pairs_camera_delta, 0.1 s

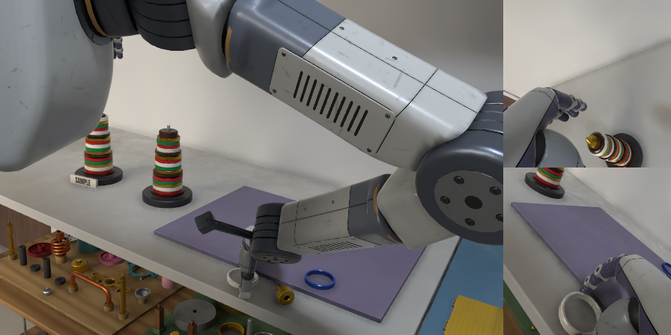R -12 192 835, -23 82 53, 9 -52 85, 76, tips 16 12 109, 22 76 126, 4 131 118, -15 128 112, -33 115 95. L -335 -260 1100, -7 94 32, -14 31 -94, 96, tips 15 12 123, 21 -106 124, 4 -106 125, -13 -107 122, -28 -104 102. Base. Camera 468, 7 -94 -32

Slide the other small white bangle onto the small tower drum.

R: position x=-15 y=-37 z=+23 rotation rx=-0.1 ry=-0.1 rz=+0.0 grip=-2 thumb thumb_x=+0 thumb_y=+0 thumb_z=+0 index index_x=+0 index_y=-4 index_z=-1 middle middle_x=+0 middle_y=+0 middle_z=+0 little little_x=+0 little_y=+0 little_z=-1 | L: position x=+0 y=+0 z=+0 | base forward=+0 left=+0 turn_left=+0.0
